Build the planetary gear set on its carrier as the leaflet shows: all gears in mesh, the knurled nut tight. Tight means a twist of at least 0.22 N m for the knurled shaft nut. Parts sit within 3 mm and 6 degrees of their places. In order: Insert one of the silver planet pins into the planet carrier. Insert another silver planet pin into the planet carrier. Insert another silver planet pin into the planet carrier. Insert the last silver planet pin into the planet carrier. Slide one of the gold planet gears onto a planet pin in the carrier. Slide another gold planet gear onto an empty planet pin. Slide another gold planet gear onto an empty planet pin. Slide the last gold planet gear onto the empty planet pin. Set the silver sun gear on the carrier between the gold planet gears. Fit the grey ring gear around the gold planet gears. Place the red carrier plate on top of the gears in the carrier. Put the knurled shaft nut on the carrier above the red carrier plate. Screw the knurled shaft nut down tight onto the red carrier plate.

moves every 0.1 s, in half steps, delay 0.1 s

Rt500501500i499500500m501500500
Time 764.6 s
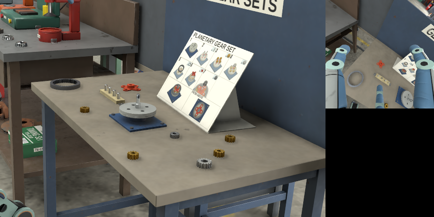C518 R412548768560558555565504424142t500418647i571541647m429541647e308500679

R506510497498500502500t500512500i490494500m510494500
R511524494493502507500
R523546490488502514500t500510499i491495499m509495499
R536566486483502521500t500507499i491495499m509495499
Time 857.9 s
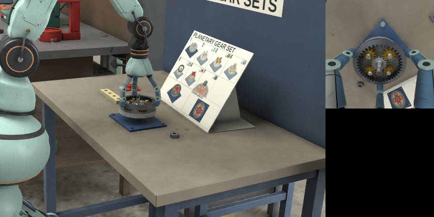C518 R481634677500600500571500570118t500433647i557534647m442534647e427506657

hold
R502496502
R502496502
hold
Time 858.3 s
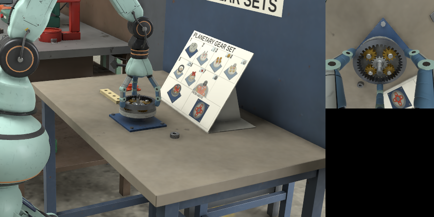C518 R481633677500600500571500570118t500433647i557534647m442534647e427506657

hold
R500504500
R500510500
R500512500
R500510500
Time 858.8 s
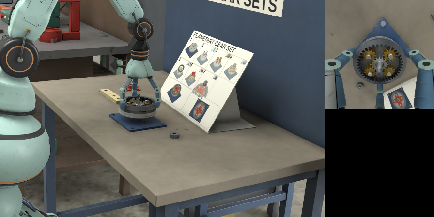C518 R481635677500600500571500570118t500433647i557534647m442534647e429507657

R500506500
R500500500
hold
hold
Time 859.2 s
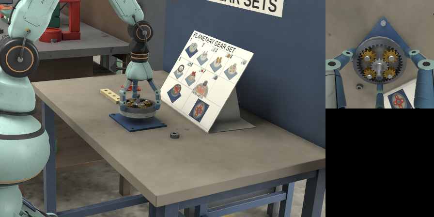C518 R481637677500600500571500570121t500432647i559535647m441535647e429507658

R500502500t500507501i488494501m512494501
Rt500501500i500500501m500500501
R500500500t500498500i502501500m498501500
Rt500496500i503502500m497502500
Rt500493500i507504500m493504500
Rt500492500i507504500m492504500
Ri505502500m496502500
Rt500498500
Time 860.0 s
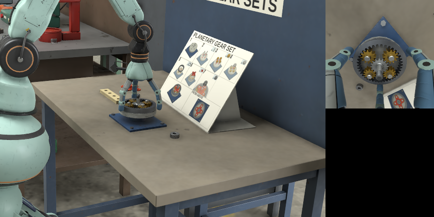C518 R481637677500600500571500570138t500424647i566539647m433539647e429507658

Ri500499500
hold
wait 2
R500482500t500512500i490494500m509494500
R499464504
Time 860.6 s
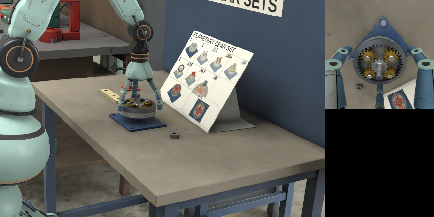C518 R481636677500600500571500570137t500423647i566538647m434539647e428507657

R497444521i491495499m508495499
R494436541t500505499i491495499m508495499
R492444568500498500500t500504500i490494500m509495500
R489464589t500505500i489494500m510494500
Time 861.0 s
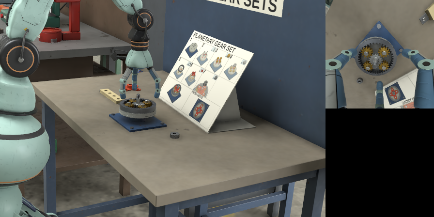C518 R480624683500600500571500570108t500436647i553531646m446531647e421504656

R489482601t500507500i489494500m510494500
R489494605502498502500t500508500i490494500m510494500
R487500605t500508500i490494500m510494500
R487502603502498500500t500508500i490494500m510494500
